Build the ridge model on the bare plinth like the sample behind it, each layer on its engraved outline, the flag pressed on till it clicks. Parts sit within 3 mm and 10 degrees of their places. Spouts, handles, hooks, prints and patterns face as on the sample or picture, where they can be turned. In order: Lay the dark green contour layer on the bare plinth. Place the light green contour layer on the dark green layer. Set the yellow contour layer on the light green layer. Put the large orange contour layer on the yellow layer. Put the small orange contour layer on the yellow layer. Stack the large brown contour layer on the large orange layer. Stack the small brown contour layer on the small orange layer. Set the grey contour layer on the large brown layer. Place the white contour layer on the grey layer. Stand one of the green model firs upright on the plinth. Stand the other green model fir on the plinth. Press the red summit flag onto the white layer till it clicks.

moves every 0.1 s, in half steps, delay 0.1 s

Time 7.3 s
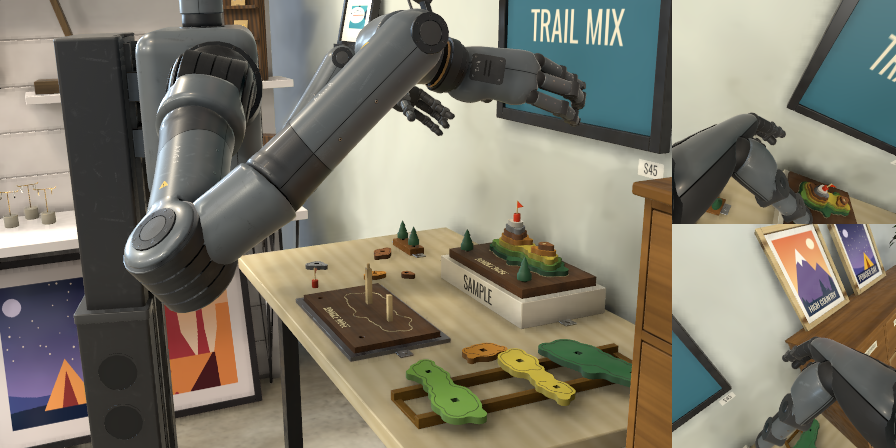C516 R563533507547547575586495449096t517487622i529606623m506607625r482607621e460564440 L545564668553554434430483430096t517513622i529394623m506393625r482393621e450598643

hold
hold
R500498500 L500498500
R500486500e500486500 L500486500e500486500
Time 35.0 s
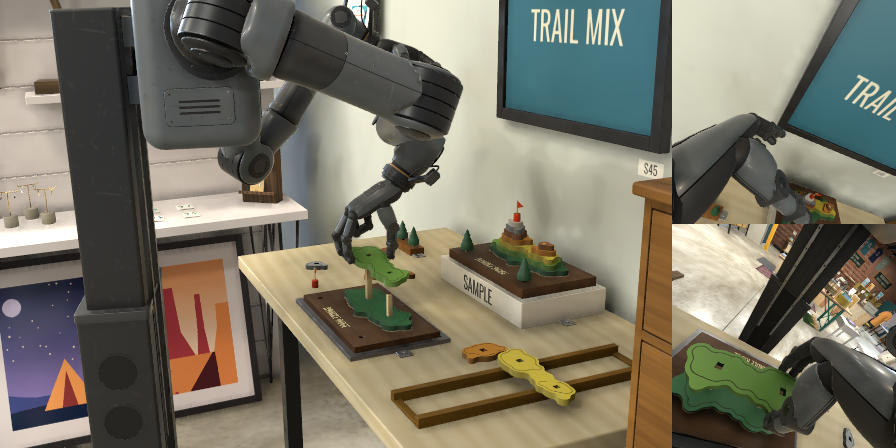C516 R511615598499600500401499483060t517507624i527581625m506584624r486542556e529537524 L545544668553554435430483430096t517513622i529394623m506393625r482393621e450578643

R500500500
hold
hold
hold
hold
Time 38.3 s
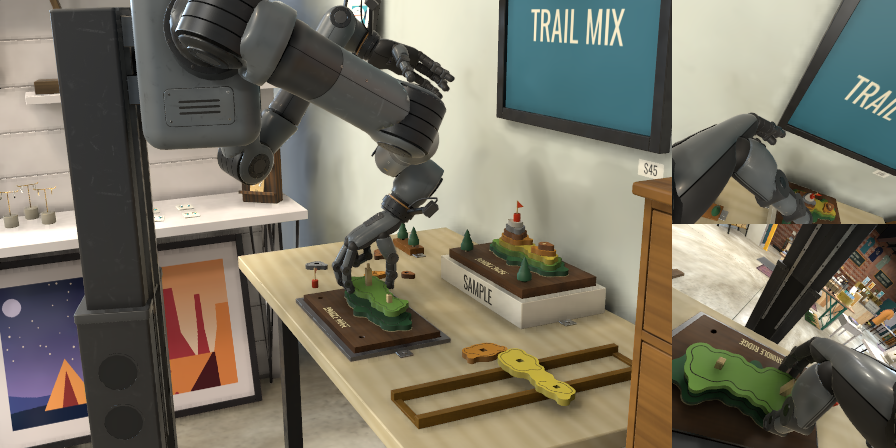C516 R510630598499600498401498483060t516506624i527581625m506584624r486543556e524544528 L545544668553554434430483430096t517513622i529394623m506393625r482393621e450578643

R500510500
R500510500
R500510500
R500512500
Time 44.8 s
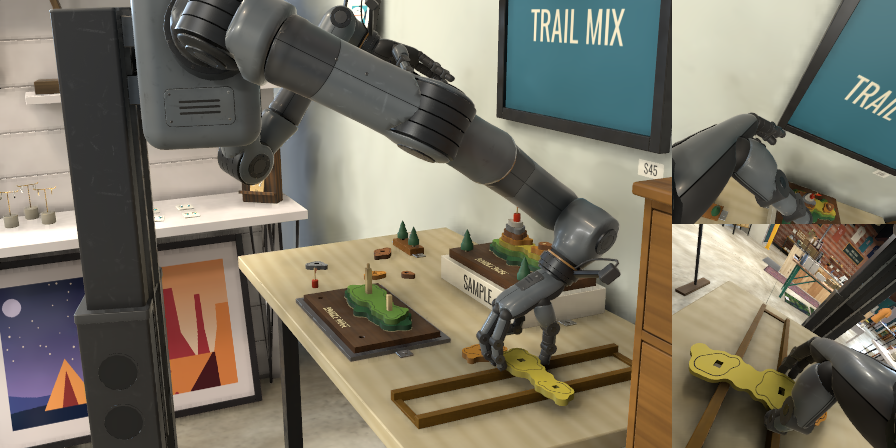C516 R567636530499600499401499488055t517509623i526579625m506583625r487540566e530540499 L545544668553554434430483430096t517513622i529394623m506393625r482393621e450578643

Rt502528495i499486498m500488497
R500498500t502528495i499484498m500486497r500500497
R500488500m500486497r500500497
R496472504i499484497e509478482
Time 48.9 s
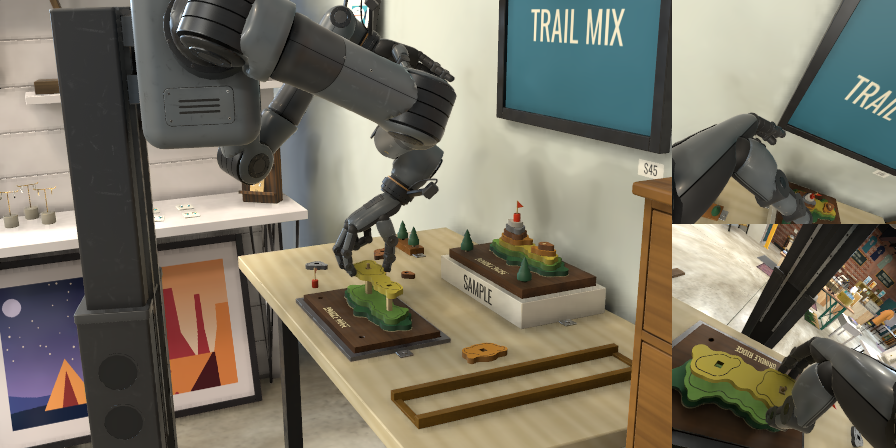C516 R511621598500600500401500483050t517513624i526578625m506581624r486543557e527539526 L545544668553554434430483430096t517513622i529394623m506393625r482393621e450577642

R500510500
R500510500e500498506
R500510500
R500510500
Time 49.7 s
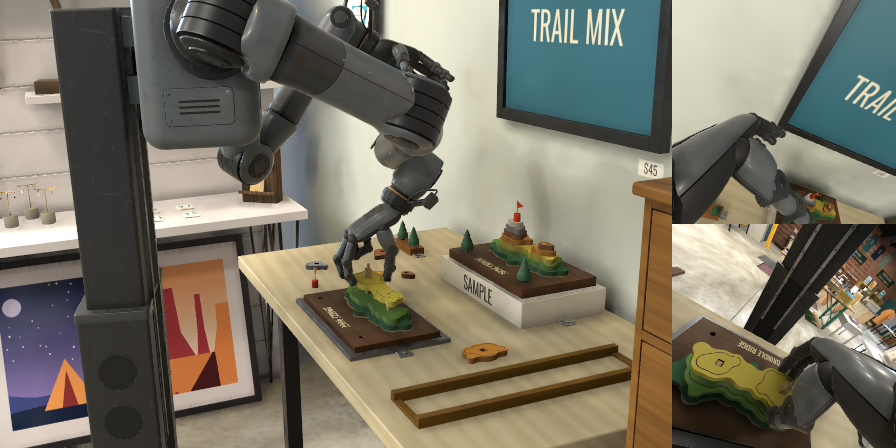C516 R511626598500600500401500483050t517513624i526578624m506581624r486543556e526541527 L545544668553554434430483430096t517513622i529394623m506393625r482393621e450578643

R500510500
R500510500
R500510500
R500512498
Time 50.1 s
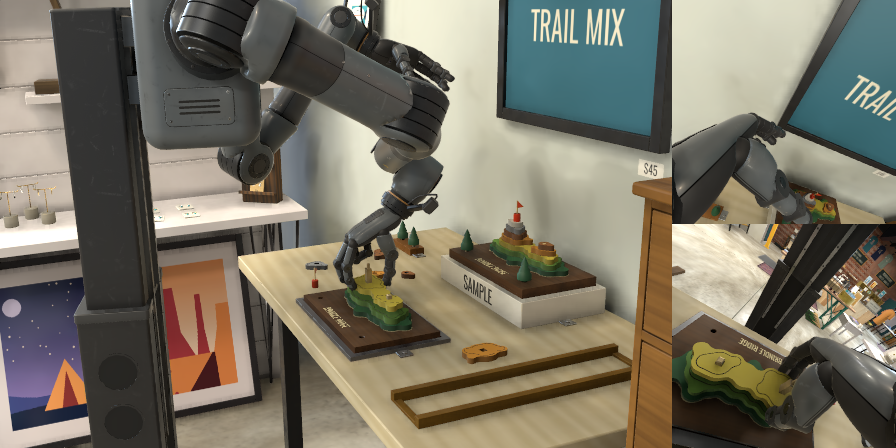C516 R511628598500600500401500483050t517513624i526578624m506581624r486543556e525542528 L545544668553554434430483430096t517513622i529394623m506393625r482393621e450578643

R500512500
R500510500
R500508500
hold
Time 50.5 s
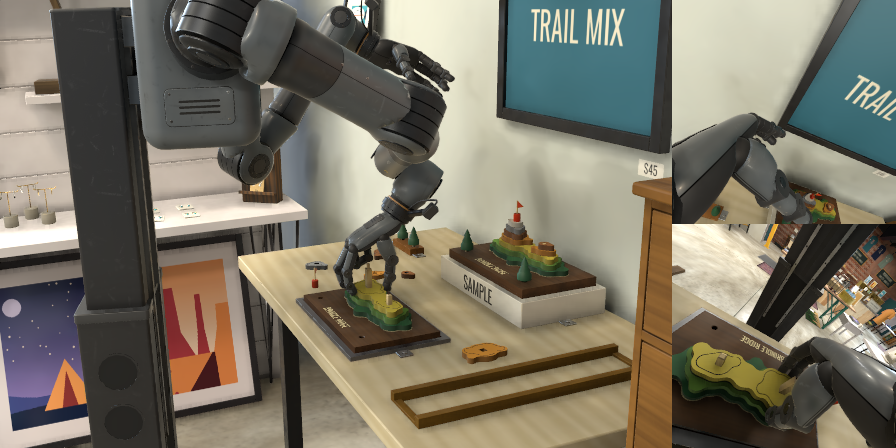C516 R511631598500600499401500483050t517513624i526578624m506581624r486543556e524543529 L545544668553554434430483430096t517513622i529394623m506393625r482393621e450578643

hold
R500500500t502522497i499489499m500490499
R500498500t501507500i500496500m500497500
Rt500499500i500501500m500501500
R500498500t500499500i500501500
Rt500499500i500502500m500502500
Rt500498500i500502500m500502500
Rt500494500i501506500m500506500r500499502
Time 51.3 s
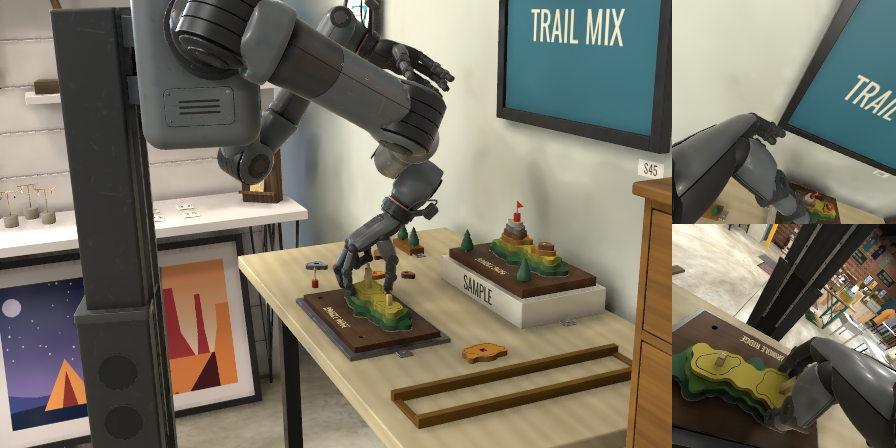C516 R511630598500600500401500483055t517510624i527580625m506583624r486543556e524543529 L545544668553554434430483430096t517513622i529394623m506393625r482393621e450578643

Rt500495500m500506500r500499505
Rt500497500m500503500r500499505
Rr500499505
Rt500501500m500499500r500499505 Lm500505500r500501500
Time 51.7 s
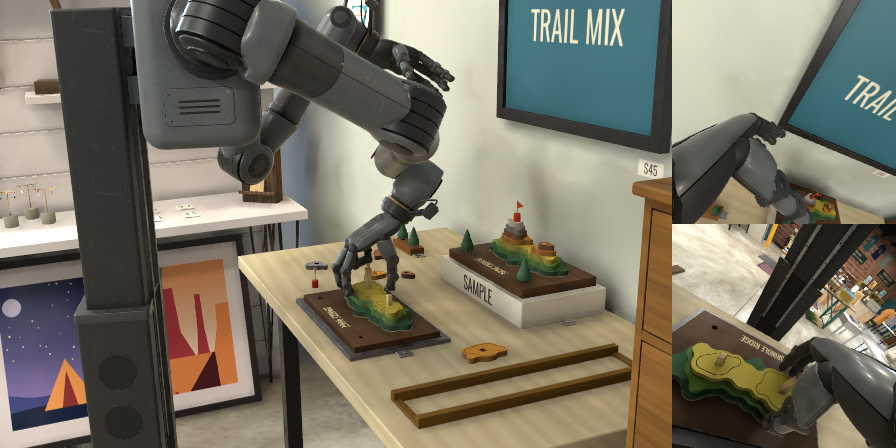C516 R511630598500600500401500483065t517506624i527586625m506588624r487542560e524543529 L545544668553554434430483430096t517513622i529394623m506393625r482393621e450578643

Rm500499500r500499505 Lm500529496r502518501
Lm500554478r504547491
Li500501500m500554461r505563462
Lm500534456r503547446
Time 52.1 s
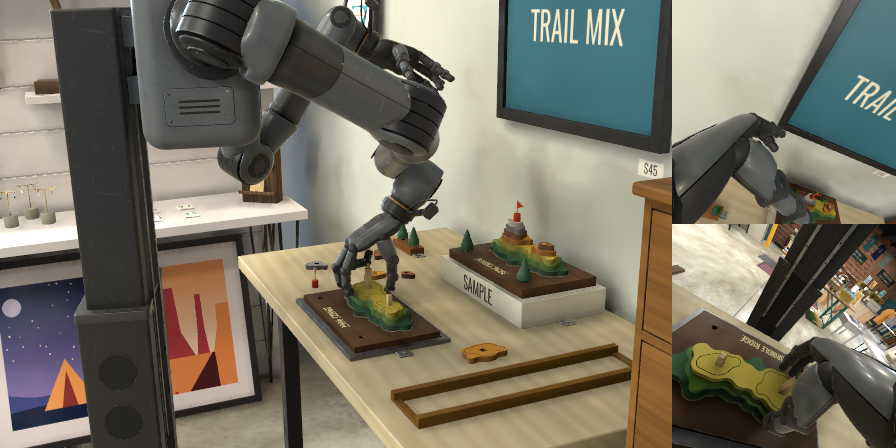C516 R511630598500600500401500483064t517506624i527586625m506587625r487541566e524543529 L545544668553554434430483430088t517513622i529394623m506422620r484413622e450578643

Lm500512470r501521456
hold
Lm500501496r500500494
R500498500 Lt500498501i499506502
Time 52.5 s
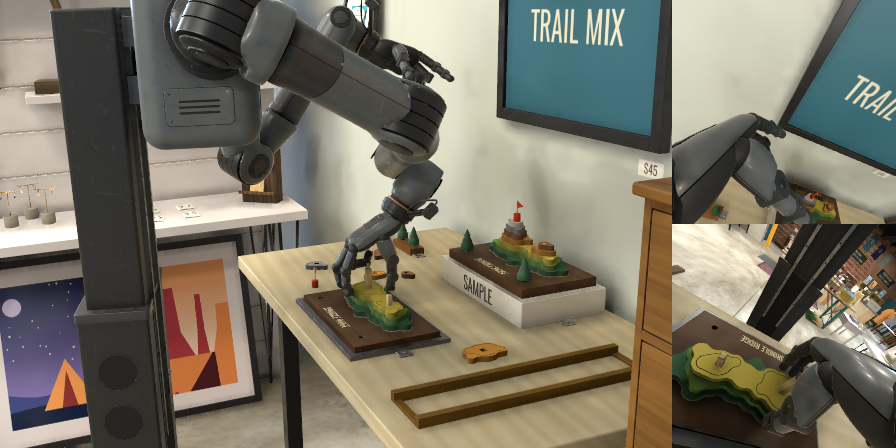C516 R511630598500600500401500483064t517506624i527586625m506587625r487541566e524543529 L545544668553554434430483430071t517513622i529395624m506456576r487460569e450578643

R502490498500502500500 Lt500493502i499513502
R504476496500506500500 Lt500489502i499516499
R510450486496518500500 Lt500490501
R517428473492532500500e536460445 Lt500489498i499509491
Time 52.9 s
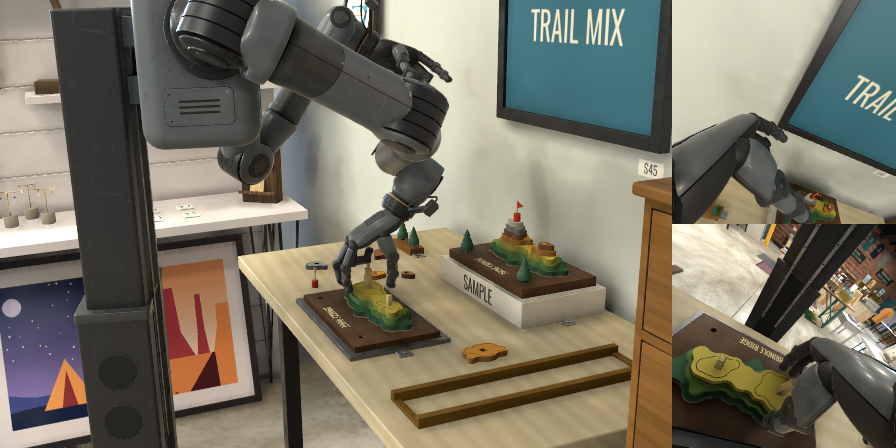C516 R511628598500600500401500485064t517506624i527586625m506587625r487541566e525542527 L545544668553554434430483430059t517507624i528407625m506456575r487460567e450578643

R529434463488550500500 Lt500490493
R534454455484562503500 Lt500490490i500504493
R536476449484566505500 Lt500495493
R538492449484568507500 Lt500497499i500502499
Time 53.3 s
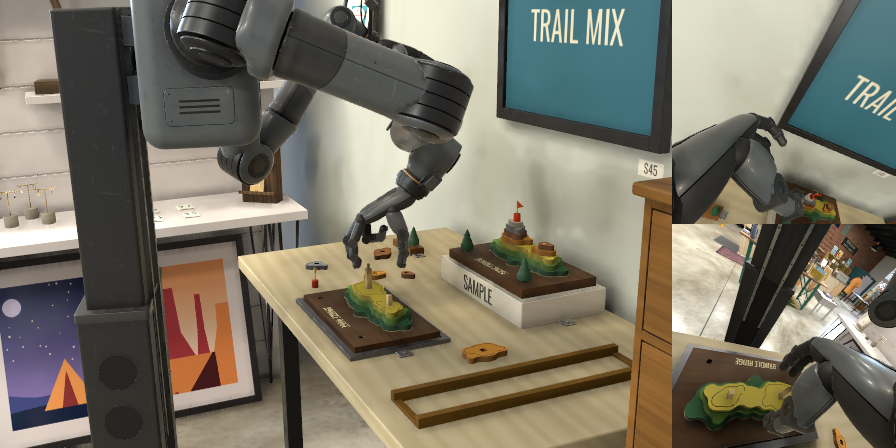C516 R516615591498600492402500519064t517506624i527586625m506587625r487541566e532535512 L545544668553554434430483430040t517493618i527417616m506456575r487460567e450577643

R540500449484568509500e501488422 Lt500494501i500506498m500500498r500500498
R540502449484568511500e497486424 Lt500499498i500500499m500500499r500501500
R538502449486568512500e489488418 Li500498500r500500501
R538502447490568512500e483492419 Lm500500501r500500501
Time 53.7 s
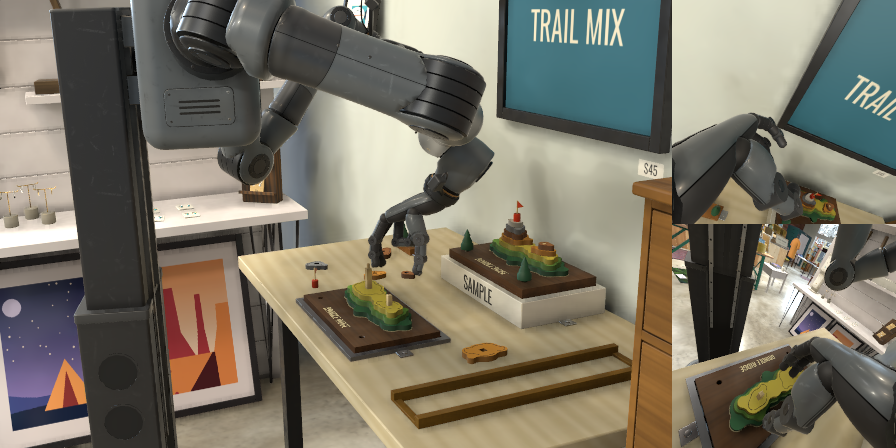C516 R525614579485598484424499565064t517506624i527586625m506587625r487541566e532533495 L545544668553554434430483430032t517488616i527421614m506456574r487460566e450578643

R540500445490568514500e479488421
R540500445492568514500e475488423
R540500445494568514500e471488425
R538502445497568516500e467484427
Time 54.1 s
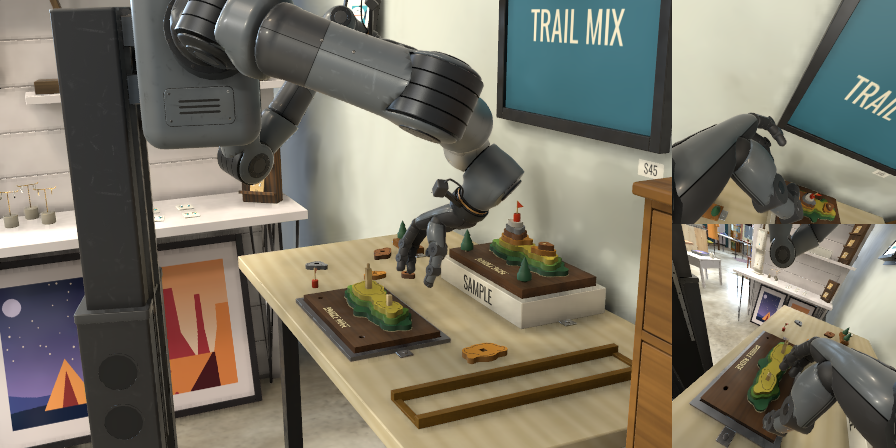C516 R533614568468594489465499594064t517506624i527586625m506587625r487541566e528530478 L545544668553554434430483430036t517490613i527417615m506456575r487460567e450577643

R538502445499568518500
R538502443501568518500
R536502443505566516500
R536502443507566516500
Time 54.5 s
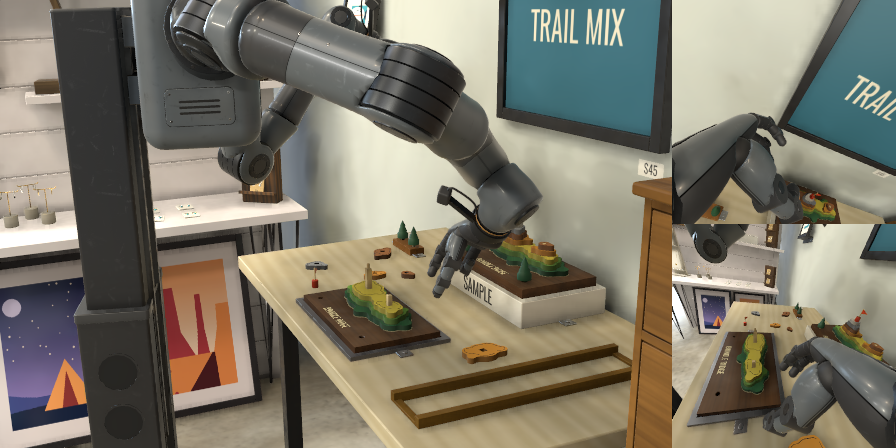C516 R541614556455589508516499599064t517506624i527586625m506587625r487541566e520527463 L545544668553554434430483430036t517490613i527417615m506456575r487460567e450578643

R534502441507568516500e456478447
R534502441508568514500e458474453
R534502443510568512500
R532502443512566512500
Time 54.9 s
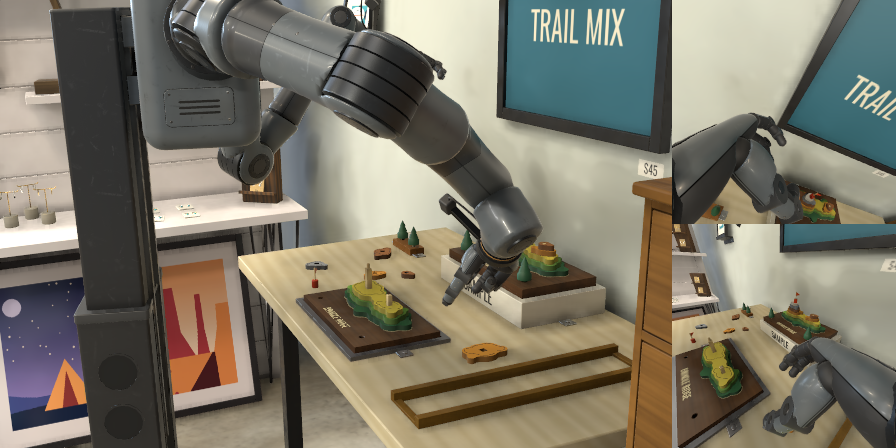C516 R549614544457583536562498578064t517506624i527586625m506587625r487541566e510523451 L545544668553554434430483430036t517490613i527417615m506456575r487460567e450578643

R528502449512560510500
R523502457510550508500
R513502474506532504500
R508500488504516502500
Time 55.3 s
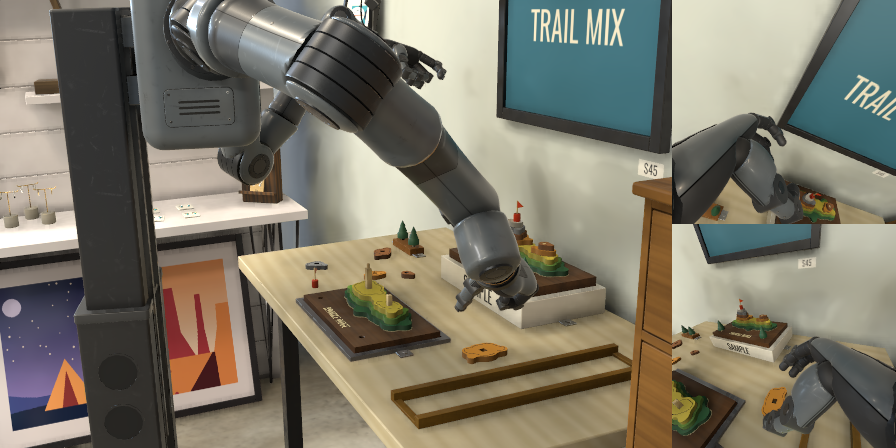C516 R556614534472575560590499543064t517506624i527586625m506587625r487541566e502520445 L545543668553554434430483430036t517490613i527417615m506456575r487460567e450578643

R504500496502506500500
R502500498500502500500
R500500500 L500490494502502500500
L501480484502508502500
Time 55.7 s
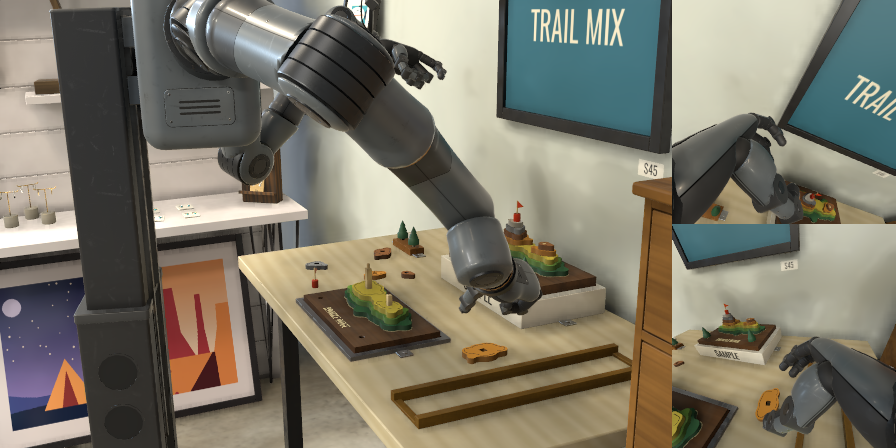C516 R557614532477574563593499536064t517506624i527586625m506587625r487541566e501520444 L545544668553554434430483430036t517490613i527417615m506456575r487460567e450578643

L507492458506522506500
L510514430512536508500
L513546402518548509500
L516574381522556509500
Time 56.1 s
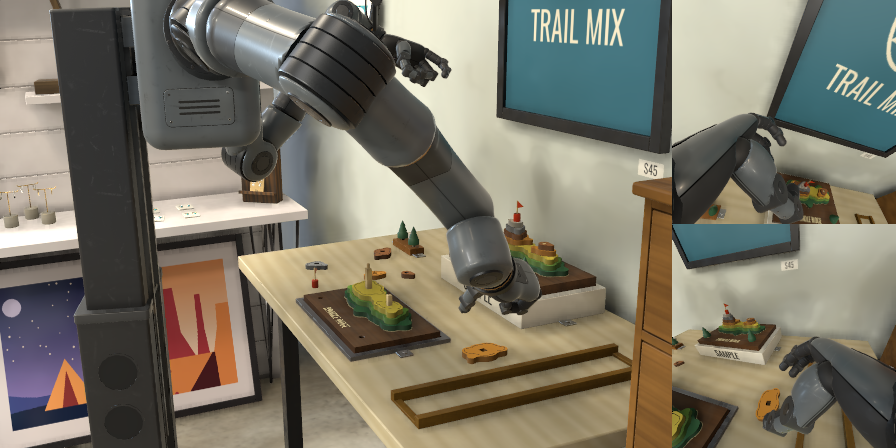C516 R557614532477574563593499536064t517506624i527586625m506587625r487541566e501519444 L546543659540559430421484441036t517490613i527417615m506456575r487460567e452576645

L518590375524560505500
L518594373526562503500
L518596373526562501500
L518598373526562497500
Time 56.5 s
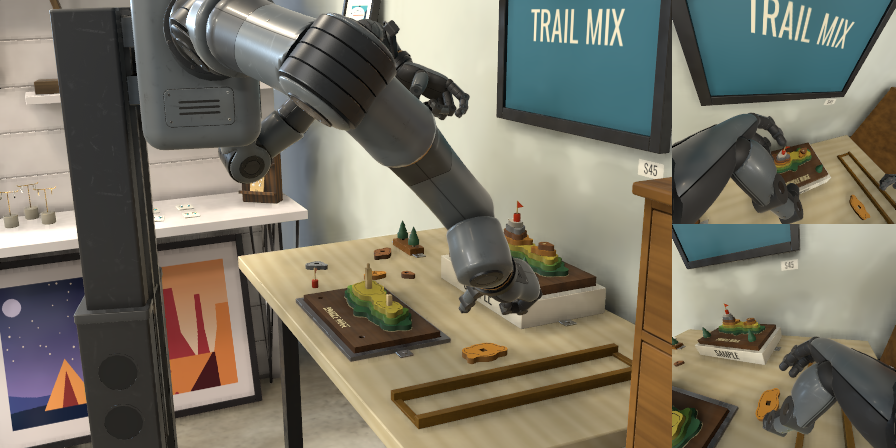C516 R557614532477574563593499536064t517506624i527586625m506587625r487541566e501519444 L548561633506573432403487477036t517490613i527417615m506456575r487460567e450577645

L518598371524562493500e524500491
L518598369524562491500e536500487
L518596369524562489500e546500486
L518596369524560485500
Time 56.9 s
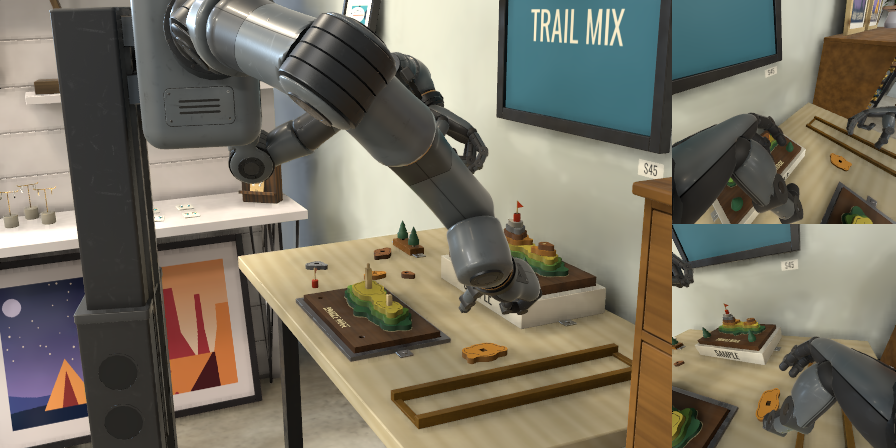C516 R557614532477574563593499536064t517506624i527586625m506587625r487541566e501519444 L551583606481585450403491521036t517490613i527417615m506456575r487460567e455577643

L517598367519560483500
L515598367517562481500
L515596367515562477500
L516596369513560476500
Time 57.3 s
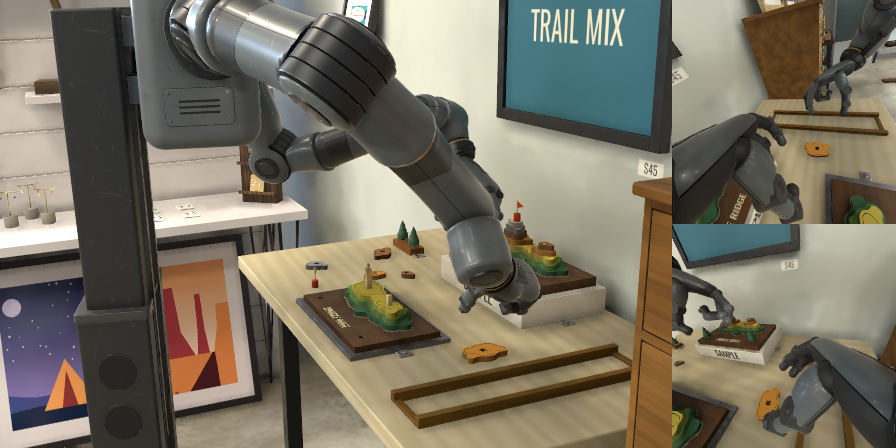C516 R557614532477574563593499536064t517506624i527586625m506587625r487541566e501519444 L554604578473593476422494562036t517490613i527417615m506456575r487460567e467576639

L514598377509554476500
L512596392507548478500e564480452
L507592426503534484500e561472476
L507586462500516490500e539480483
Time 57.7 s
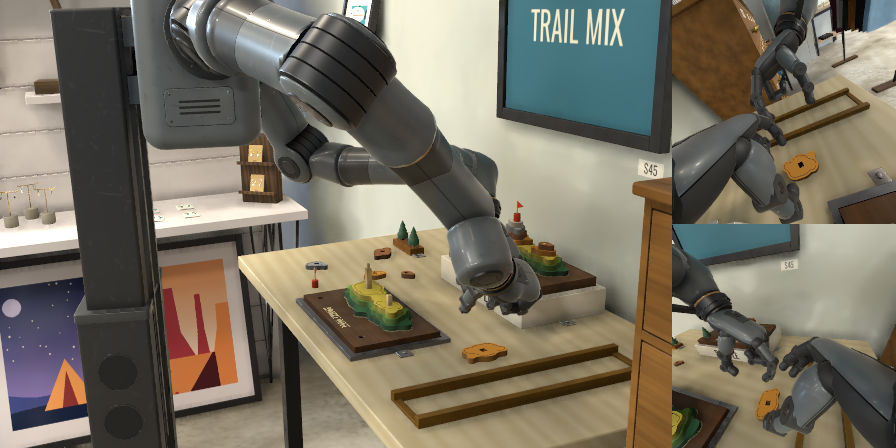C516 R557614531477574563593499536064t517506624i527587625m506587625r487541566e501519444 L556626553482598493453497588036t517490613i527418615m506456575r487460567e482573628

L504566490500506496500
L500538498
L502514500
hold
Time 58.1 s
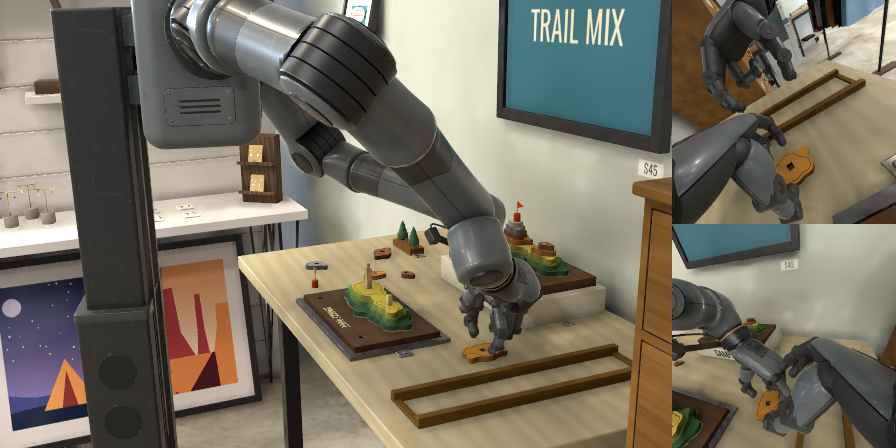C516 R557614532477574563593499536064t517506624i527587625m506587625r487541566e501519444 L557640549485599495461498592036t517490613i527417615m506456575r487460567e488570624

L500500500
L500500500
hold
hold
hold
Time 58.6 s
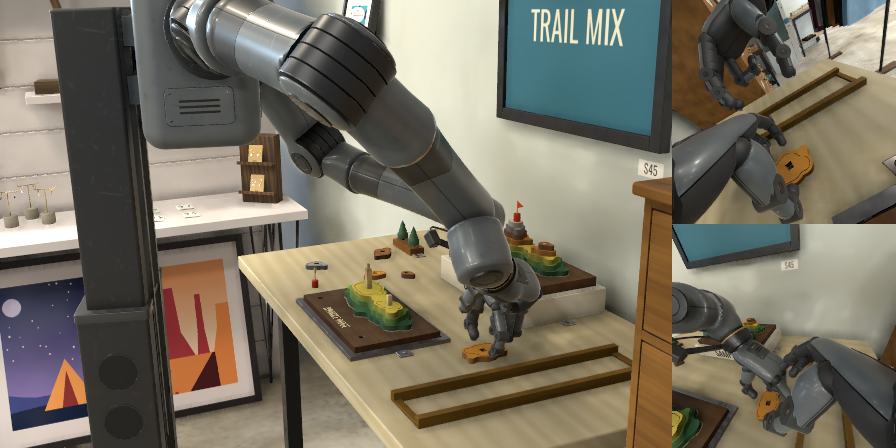C516 R557614532477574563593499536064t517506624i527587625m506587625r487541566e501519444 L557640549485599495460499592036t517490613i527417615m506456575r487460567e487570624

L500504500
L500512502
L500516502
L500516502500498500500
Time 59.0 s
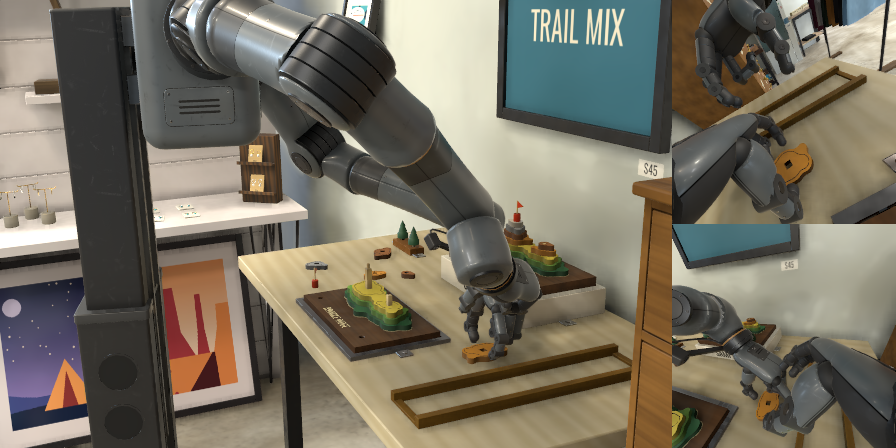C516 R557614532477574563593499536064t517506624i527587625m506587625r487541566e501519444 L557642549485599495460498592036t517490613i527417615m506456575r487460567e488570624

L500512500
L500508500
L500506500
hold
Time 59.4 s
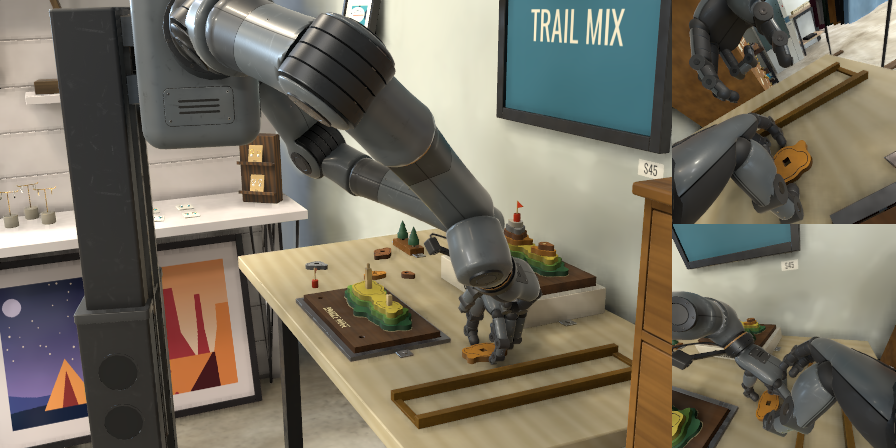C516 R557614532477574563593499536064t517506624i527587625m506587625r487541566e501519444 L558644549485599495459498591037t517490613i527418615m506456575r487460567e488570623

hold
L498508500t500494495i500505494
hold
L498508500i500505495
L500504500t500496498i500504499
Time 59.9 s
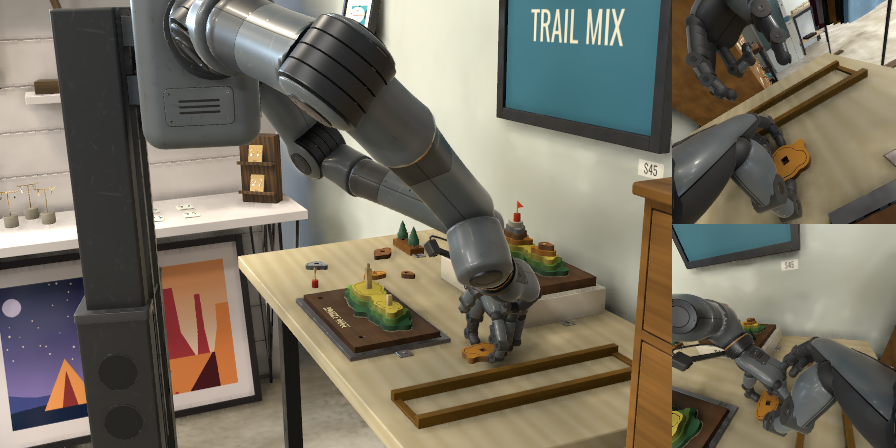C516 R557614532477574563593499536064t517506624i527587625m506587625r487541566e501520444 L557645549485599495459498591029t517485609i527422610m506456575r487460567e488570622

L500502500t500500501i500501500
Lt500497500i500503499m500500498r500500498
Lt500494500i499506498m500500497r500500497
Lt501493499i500507498
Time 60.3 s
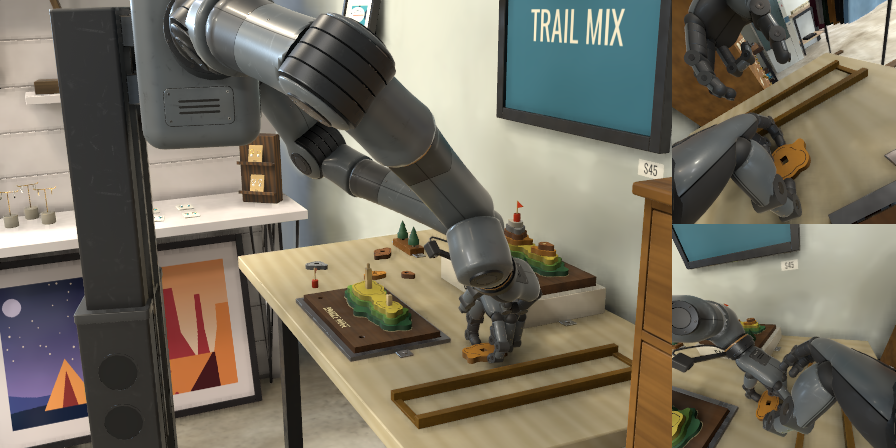C516 R557614532477574563593499536064t517506624i527587625m506587625r487541566e501519444 L557645549485599495460498591028t517484609i527423609m506456574r487460566e488570622

Lt501491498i500508498m500500497r500500497
Lm500500497r500500497
Li500508498m500500497
Lm500500497r500500497
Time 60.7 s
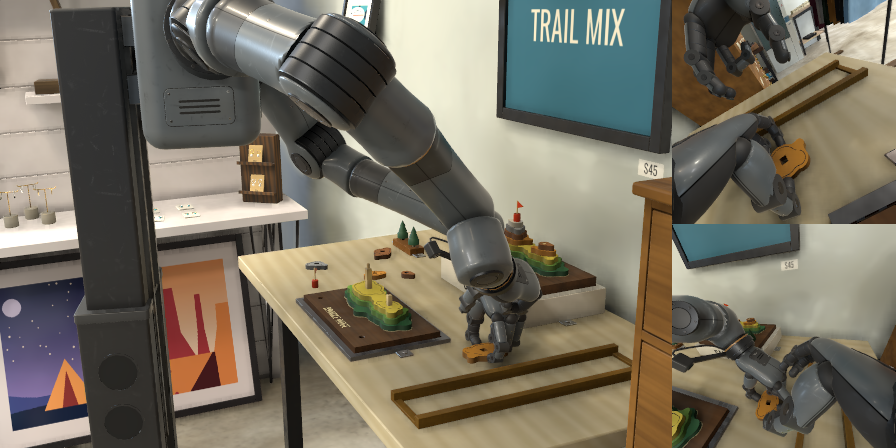C516 R557614532477574563593499536064t517506624i527587625m506587625r487541566e501519444 L558645549485599495460498591026t517483608i527424609m506456570r487460562e488570622

L500498500m500500497
L500488500
L496472504500496500500m500500497r500499497
L483444521500486500500
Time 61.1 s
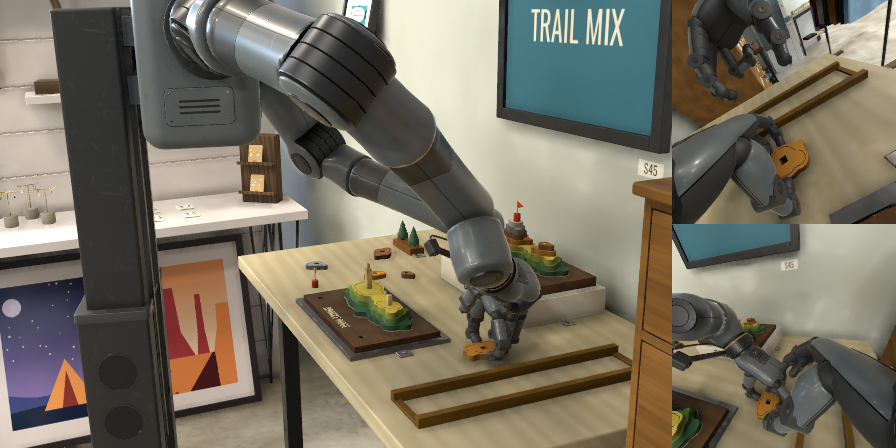C516 R557614532477574563593499536064t517506624i527587625m506587625r487541566e501519444 L558643549485599495459498591026t517483608i527424609m506456567r487460560e487570623

L465420539500472500500
L444406562500452500500m500499498r500499499
L427406579500438502500
L417422589500430502500e347528539
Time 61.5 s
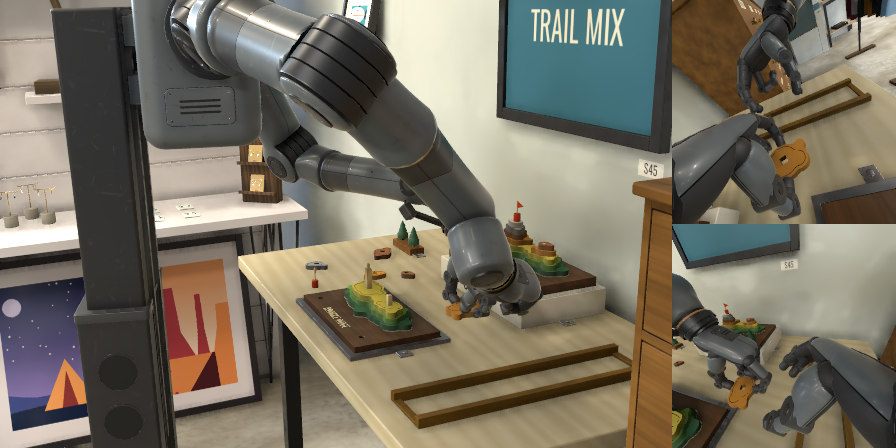C516 R557614532476574563593499536064t517506624i527587625m506587625r487541566e501520444 L549626558488599491436499577026t517483608i527424609m506455564r487458557e474575635

L415444589500428502500
L415470589500426502500
L417490589502426502500
L417500591502426502500
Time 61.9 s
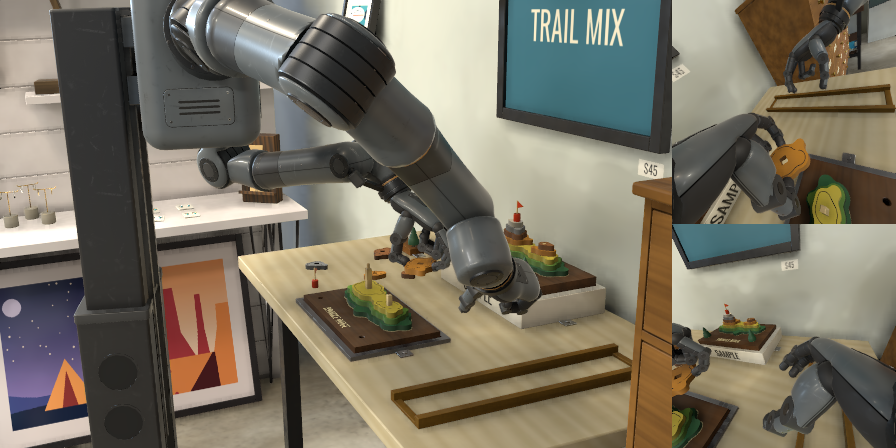C516 R557614532477574563593499536064t517506624i527587625m506587625r487541566e501520444 L531616577494599485406499534027t517483608i527424609m506455564r487458557e440578640

L417502589502428502500
L423502579502434502500
L434502566502444502500
L455506544502464500500
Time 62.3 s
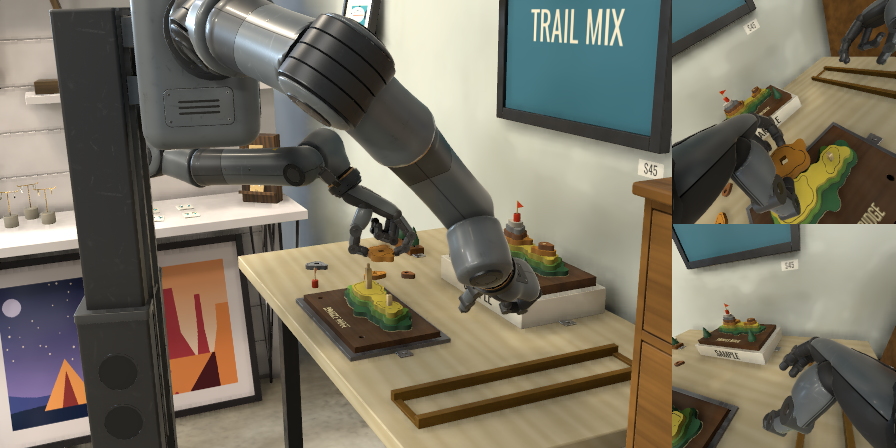C516 R557614532477574563593499536064t517506624i527587625m506587625r487541566e501520444 L514616595501599484401498485027t517483608i527424609m506455564r487458557e409571631

L479510523502480500500
L492516510
L498520504
L498516500
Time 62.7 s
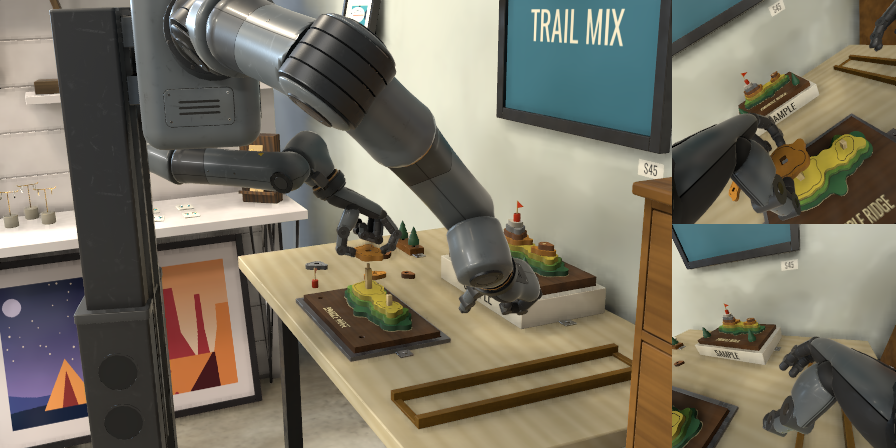C516 R557614532477574563593499536064t517506624i527587625m506587625r487541566e501520444 L510618599503599485404498472027t517483608i527424609m506455564r487458557e399566626

hold
hold
hold
hold
hold
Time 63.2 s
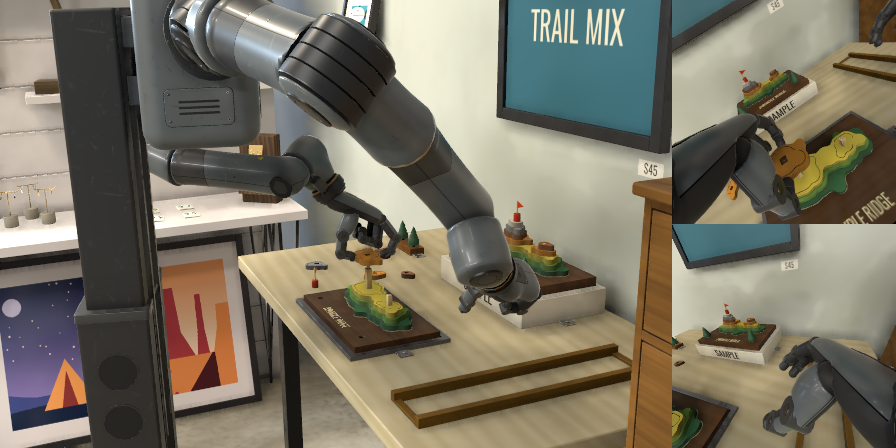C516 R557614532477574563593499536064t517506624i527587625m506587625r487541566e501519444 L510619599503599485404498472027t517483608i527424609m506455564r487458557e399566626

L502504500500498500500
L502508498
L500510498
L500512498
L500512500
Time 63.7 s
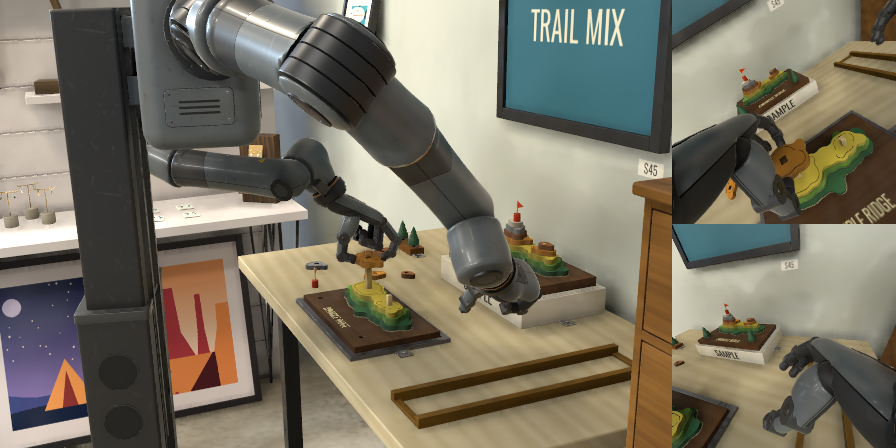C516 R557614532477574563593499536064t517506624i527587625m506587625r487541566e501519444 L510621599503599485404498471027t517483608i527424609m506455564r487458557e399567625

L500510500
L498510500
L498510500
L500510500
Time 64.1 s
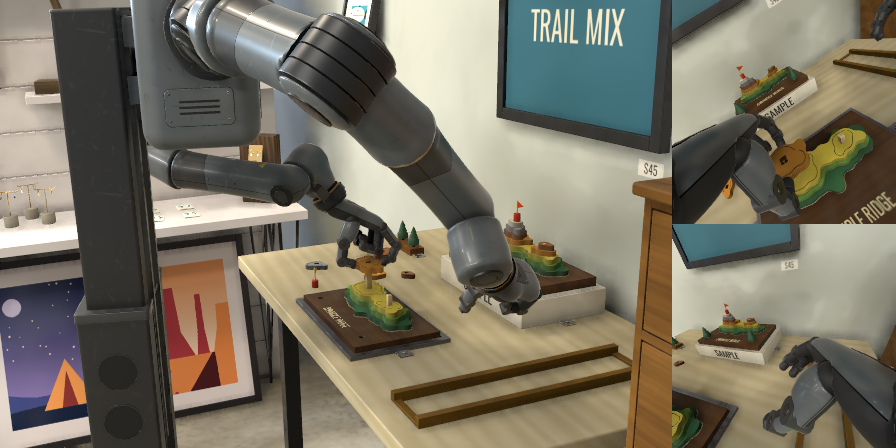C516 R557614532477574563593499536064t517506624i527587625m506587625r487541566e501519444 L510623599503599485404498471027t517483608i527424609m506455564r487458557e399567624

L500510500
L500512500
L500512500
L500510500
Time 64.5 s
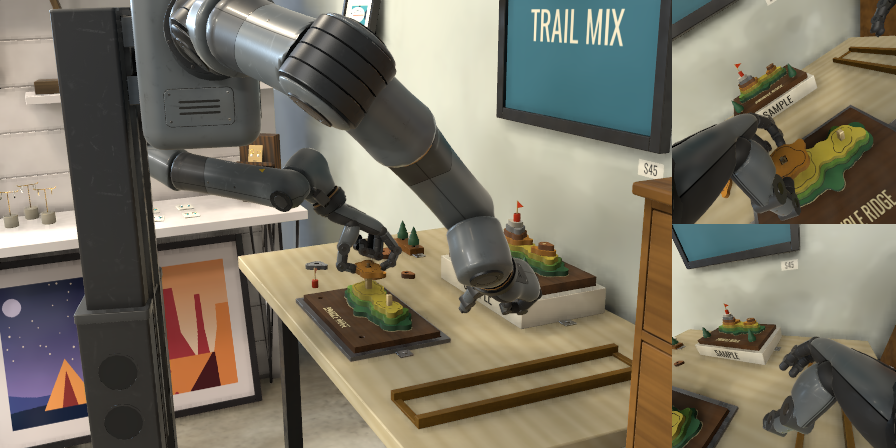C516 R557614532477574563593499536064t517506624i527587625m506587625r487541566e501519444 L510626599503599485404498471027t517483608i527424609m506455564r487458557e400567624

L500510500
L500510500
L500510500
L500510500
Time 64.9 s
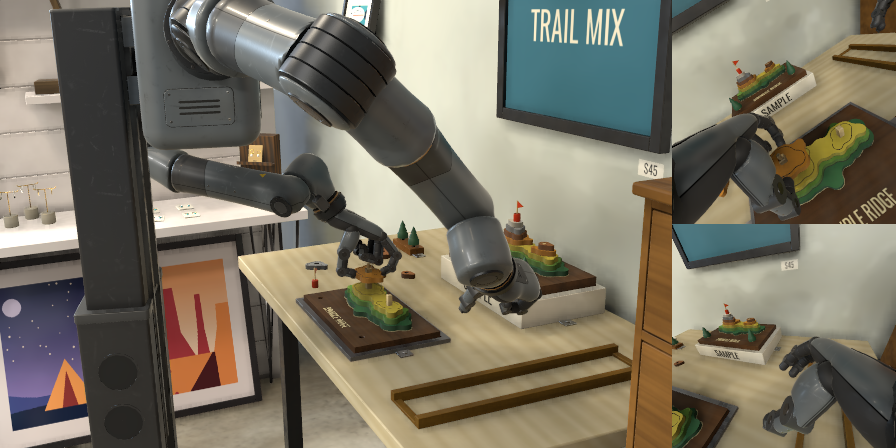C516 R557614532477574563593499536064t517506624i527587625m506587625r487541566e501519444 L510628599503599485404498471027t517483608i527424609m506455564r487458557e400567624

L500510500
L500510500
L500512500
L500512500
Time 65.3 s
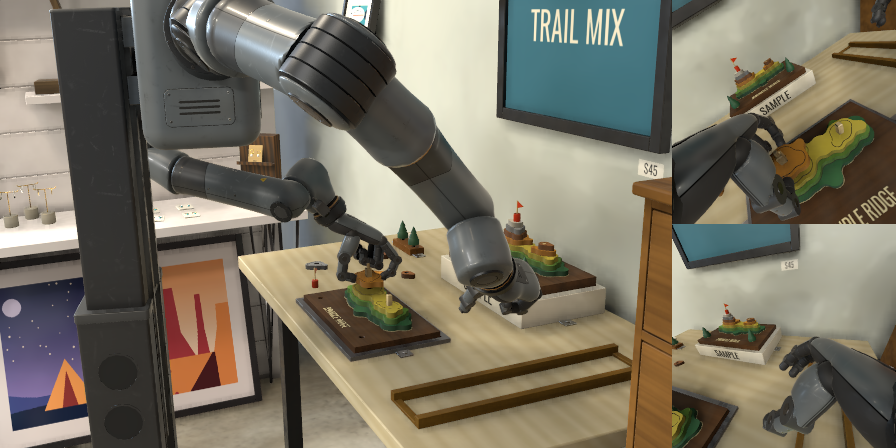C516 R557614532477574563593499536064t517506624i527587625m506587625r487541566e501519444 L510630599503599485404498471027t517483608i527424609m506455564r487458557e400567624

L500510500
L500510500
L500510500
hold
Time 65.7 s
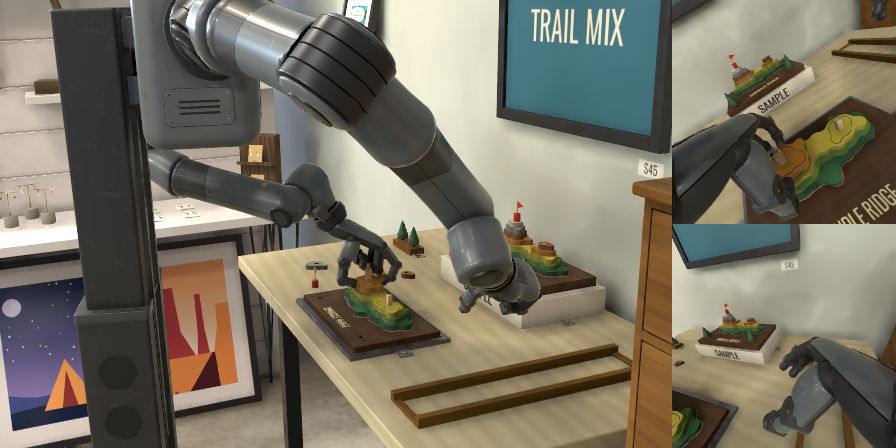C516 R557614532477574563593499536064t517506624i527587625m506587625r487541566e501519444 L510633599503599485404498471027t517483608i527424609m506455564r487458557e400568623

hold
Lt503492499r500499499
hold
Lt502494499i499506498
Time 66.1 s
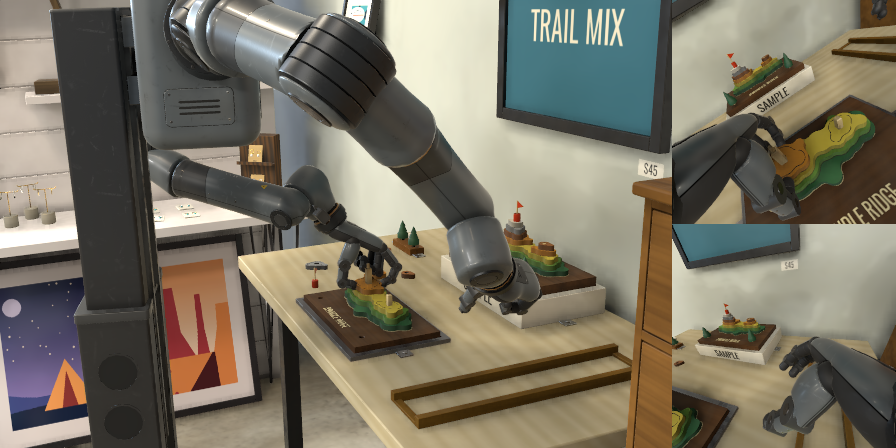C516 R557614532477574563593499536064t517506624i527587625m506587625r487541566e501519444 L510633599503599485404498471027t517483608i527424609m506455564r486457556e401568623

Lt500498500i500502500r500500501
L500498500t499500500i500499500r500501501
L500492500t499501500i500499500
L500488500t500502500i500498500
L500490500t500503501i500498502
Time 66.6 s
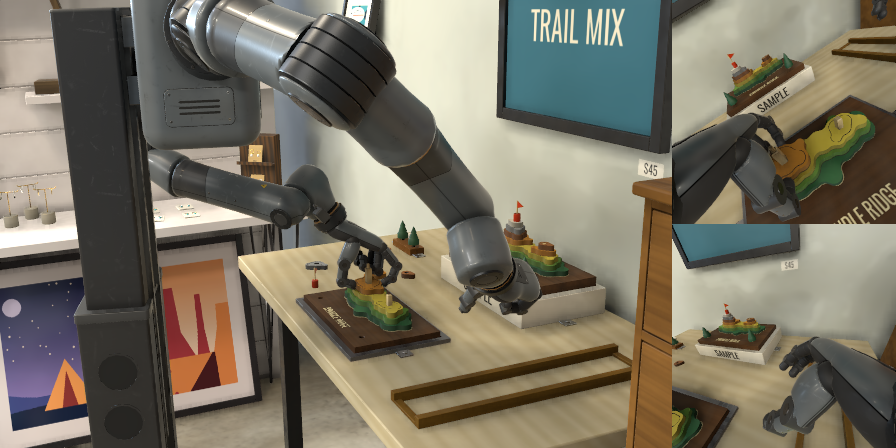C516 R557614532477574563593499536064t517506624i527587625m506587625r487541566e501519444 L510633599503599485404498471028t517484608i527422609m506455564r487458557e400568623

Lt500505505i500496506m500500502r500501501
Li500497505m500501505r500501505
Lt500503503m500502507
L500498500m500501508r500501506
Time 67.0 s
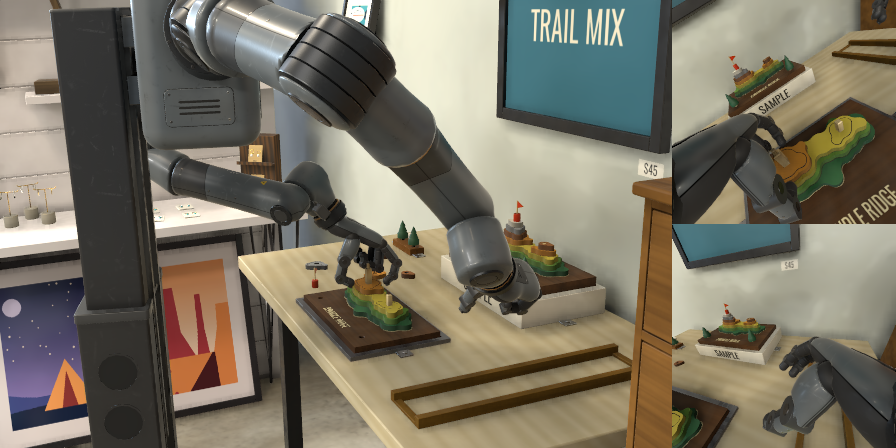C516 R557614532477574563593499536064t517506624i527587625m506587625r487541566e501519444 L510631599503599485404498471035t516489612i527418614m506455566r487459558e400568623

L500488504500502500500t501500500r500501505
L500476510500508500500t501497496i500502496m500499504r500501505
L503476528500522500500t501495495i500505495r500500503
L506482546500540500500
